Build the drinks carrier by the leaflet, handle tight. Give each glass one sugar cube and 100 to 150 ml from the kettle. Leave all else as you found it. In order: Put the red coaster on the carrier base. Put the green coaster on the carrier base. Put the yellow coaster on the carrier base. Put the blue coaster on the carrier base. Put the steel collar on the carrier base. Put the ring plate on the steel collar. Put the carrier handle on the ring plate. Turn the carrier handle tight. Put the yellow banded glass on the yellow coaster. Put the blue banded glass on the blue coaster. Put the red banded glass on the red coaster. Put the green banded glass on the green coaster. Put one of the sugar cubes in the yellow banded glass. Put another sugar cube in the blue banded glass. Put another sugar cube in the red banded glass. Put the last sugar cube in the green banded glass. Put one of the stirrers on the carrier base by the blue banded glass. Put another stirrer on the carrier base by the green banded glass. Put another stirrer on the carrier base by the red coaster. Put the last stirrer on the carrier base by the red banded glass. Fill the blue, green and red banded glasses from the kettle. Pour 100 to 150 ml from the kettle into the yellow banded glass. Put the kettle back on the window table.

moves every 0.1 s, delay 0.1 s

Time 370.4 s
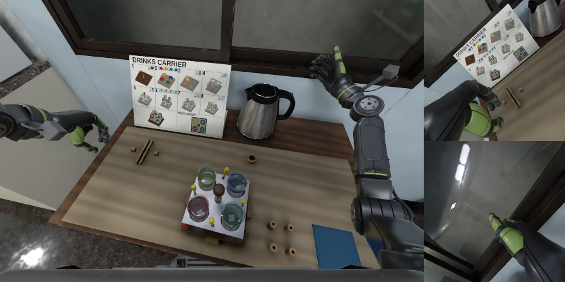C552 R582571389416484551552502586000t564596580i523580605m505584611r487579605l468569591e596606274 L420594318501600500476500403019t515470625i524436625m507436626r490460566l479461559e365551235 E500552

hold
hold
hold
hold
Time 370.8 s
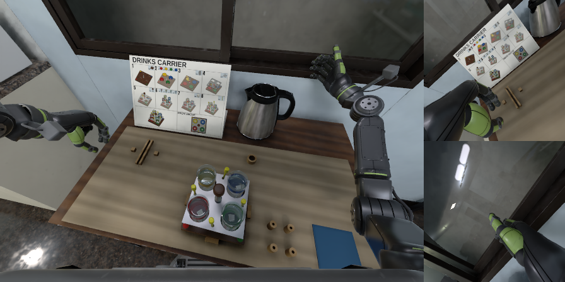C552 R582571389416484551552502586000t564596580i523580605m505584611r487579605l468569591e596606274 L420594318501600500476500403019t515470625i524436625m507436626r490460566l479461559e365551235 E500552

hold
hold
hold
hold
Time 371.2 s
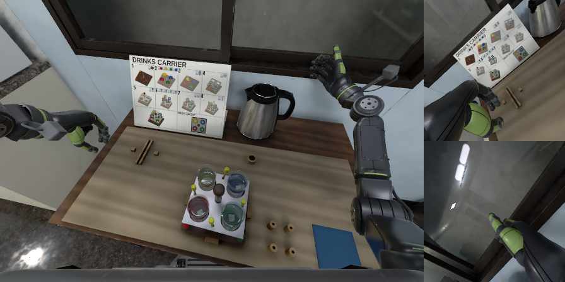C552 R582571389416484551552502586000t564596580i523580605m505584611r487579605l468569591e596606274 L420594318501600500476500403019t515470625i524436625m507436626r490460566l479461559e365551235 E500552

done
